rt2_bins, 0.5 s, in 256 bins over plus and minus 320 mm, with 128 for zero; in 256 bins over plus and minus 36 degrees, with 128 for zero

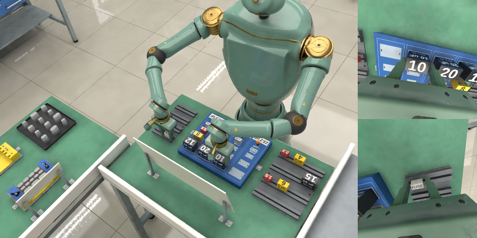R 530 -243 31, -1 0 -100, -6 -100 0, 40. L 545 57 75, -1 0 -100, -6 -100 0, 56. Base. Camera 1229 505 1333, -47 -44 -76, -57 81 -12

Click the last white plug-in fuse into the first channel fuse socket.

0 128 128 128 128 128 128 255 128 128 134 128 129 128 89 128 128 128
